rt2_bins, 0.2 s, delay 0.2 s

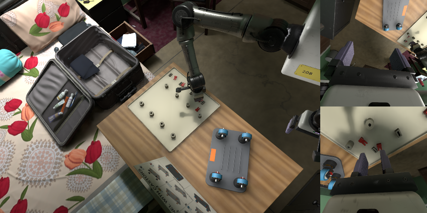R 191 -494 108, 0 0 -100, -77 -64 0, 34. L 368 -18 525, 0 0 -100, 0 -100 0, 94. Base. Camera 753 -222 1299, -31 -33 -89, -48 87 -15

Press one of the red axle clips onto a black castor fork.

0 127 128 123 129 127 129 164 128 128 128 128 128 128 0 128 128 128
